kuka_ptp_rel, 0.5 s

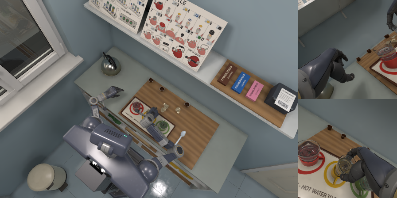R joints 15 57 -77 107 20 -93 78, 466 36 940, 8 17 -98, 100 -1 8, 60, tips 15 10 125, 24 85 125, 6 85 125, -10 41 57, -22 41 51. L joints 87 7 -36 107 79 -74 -64, 455 343 952, 66 -24 -71, -66 24 -71, 32, tips 15 -14 125, 15 -79 126, 6 -44 74, -10 -40 66, -22 -39 60. Torso joints 567. Base. Camera -5 -210 2347, 37 22 -91, 60 -80 5

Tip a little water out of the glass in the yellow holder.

R: PTP_REL {A1 -12.48, A2 8.49, A3 4.16, A4 -7.22, A5 4.16, A6 -8.80, A7 0.37}
R: GRIP(44.9)
R: SET_thumb({thumb_x -0.7, thumb_y 2.0, thumb_z -1.0})
R: SET_index({index_x 0.5, index_y -0.9, index_z -0.9})
R: SET_middle({middle_x -0.4, middle_y -1.2, middle_z -0.1})
R: SET_ring({ring_x -0.9, ring_y 1.7, ring_z -0.8})
R: SET_little({little_x -0.4, little_y 1.2, little_z 0.0})
L: PTP_REL {A1 0.02, A2 -0.07, A3 0.01, A4 -0.05, A5 0.01, A6 -0.02, A7 -0.12}
L: GRIP(31.9)
